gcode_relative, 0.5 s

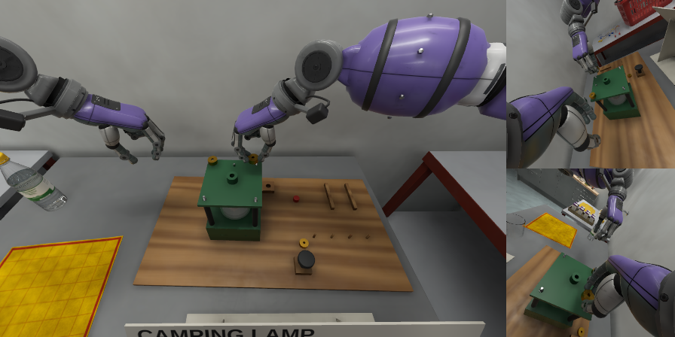R 503 -1 977, 0 -1 -100, 16 99 -1, 17, tips 16 31 124, 24 63 125, 6 62 125, -10 42 56. L 487 238 993, 1 0 -100, -43 91 -1, 28, tips 15 -25 124, 24 -68 125, 7 -69 126, -10 -40 66. Base. Head 0 47. Camera 174 0 1288, 68 0 -73, 0 -100 0

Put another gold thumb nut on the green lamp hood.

T1 G91 G1 X-69.1 Y91.0 Z2.9 A0.1 B0.1 C7.9 S2.3
T2 G91 G1 X-0.7 Y1.8 Z0.1 A0.0 B0.0 C0.0 S28.2
